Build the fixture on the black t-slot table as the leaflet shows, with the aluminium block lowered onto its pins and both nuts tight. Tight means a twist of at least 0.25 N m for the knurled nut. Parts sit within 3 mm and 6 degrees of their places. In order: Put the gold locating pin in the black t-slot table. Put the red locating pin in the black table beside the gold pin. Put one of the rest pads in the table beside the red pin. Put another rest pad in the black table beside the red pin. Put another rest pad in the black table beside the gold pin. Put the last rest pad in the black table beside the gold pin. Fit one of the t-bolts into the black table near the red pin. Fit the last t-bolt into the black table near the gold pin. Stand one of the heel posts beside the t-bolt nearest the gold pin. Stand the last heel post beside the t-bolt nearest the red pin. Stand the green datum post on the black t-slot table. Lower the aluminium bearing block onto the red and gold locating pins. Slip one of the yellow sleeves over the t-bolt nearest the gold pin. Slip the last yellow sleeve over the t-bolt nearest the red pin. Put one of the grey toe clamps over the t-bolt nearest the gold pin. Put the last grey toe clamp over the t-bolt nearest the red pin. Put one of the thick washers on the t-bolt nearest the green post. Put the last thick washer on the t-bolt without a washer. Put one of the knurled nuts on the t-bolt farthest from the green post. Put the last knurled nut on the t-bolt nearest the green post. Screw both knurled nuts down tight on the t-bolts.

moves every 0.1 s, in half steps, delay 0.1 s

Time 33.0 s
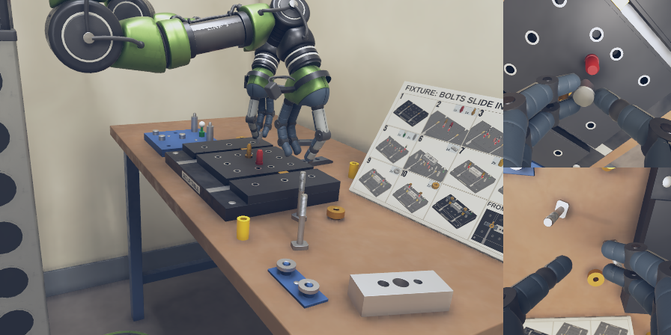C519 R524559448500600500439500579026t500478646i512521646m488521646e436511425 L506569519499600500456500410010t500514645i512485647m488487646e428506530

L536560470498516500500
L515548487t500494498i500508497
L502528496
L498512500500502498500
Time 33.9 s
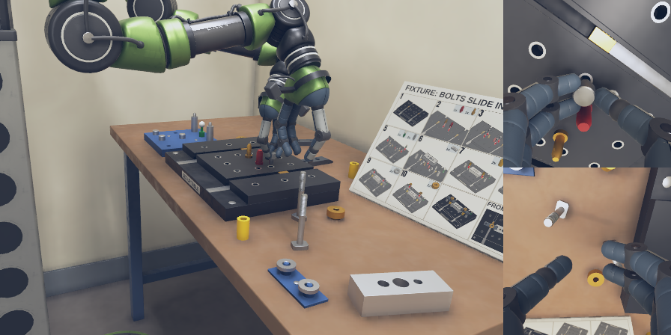C519 R524559448500600500439500579026t500478646i512521646m488521646e436511425 L515580512500600500445500416010t500514645i512486647m488487646e442501528

L496508498503500492500
L496512498505500492500
L496514500502500494500
L498512500
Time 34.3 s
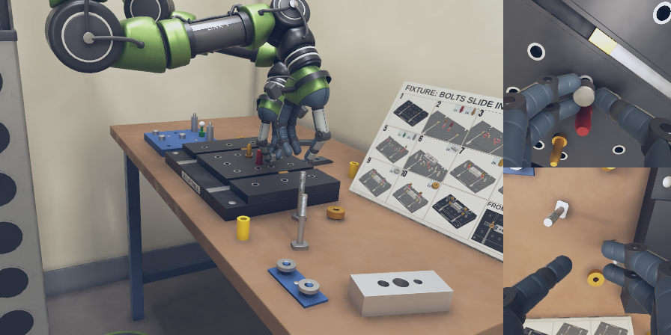C519 R524559448500600500439500579026t500478646i512521646m488521646e436511425 L515581512503600502445503416010t500514645i512486647m488487646e440501527

L498514500
L498514500
L498514500
L498512500
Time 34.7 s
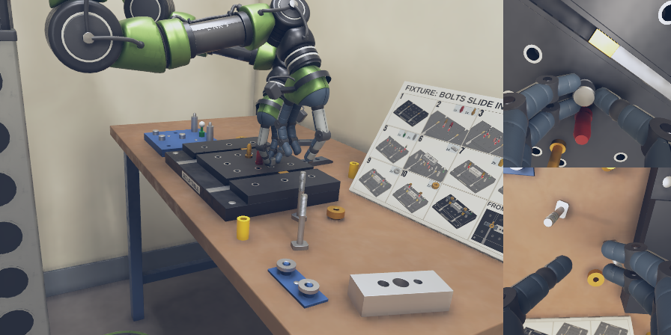C519 R524559448500600500439500579026t500478646i512521646m488521646e436511425 L515584512503600502445503416010t500514645i512486647m488487646e440501527

L498508500
hold
hold
L498500500
